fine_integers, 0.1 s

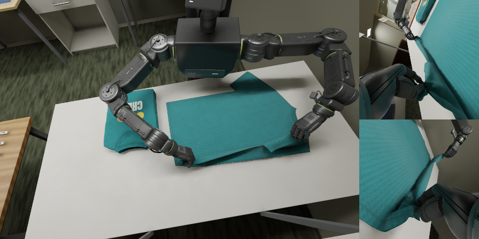R 541 -66 75, 40 7 -91, -21 98 -1, 0, tips 13 38 102, 17 50 105, 3 51 105, -10 45 103, -23 46 92. L 416 393 147, 37 15 -92, -42 91 -2, 0, tips 17 -45 100, 19 -55 106, 3 -42 102, -10 -44 102, -23 -45 92. Base. Camera 695 -20 815, -44 -11 -89, -9 99 -8
54078,-6587,7495,-2893,27097,446,0,1281,3818,10162,1678,5048,10510,309,5104,10505,-1043,4467,10263,-2314,4601,9209,41576,39313,14708,-5873,26682,955,0,1652,-4514,9999,1872,-5492,10625,345,-4214,10199,-1025,-4363,10204,-2320,-4505,9177,0,0,0

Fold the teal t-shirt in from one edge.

53546,-6729,7536,-2995,26823,441,0,1821,6715,8209,1665,2871,9474,398,3987,9973,-1038,4527,10254,-2306,4598,9209,40265,38971,14519,-5584,26511,993,1,1845,-6979,8182,1671,-2840,9469,417,-3887,9977,-1026,-4355,10205,-2308,-4549,9178,3,-14,-5
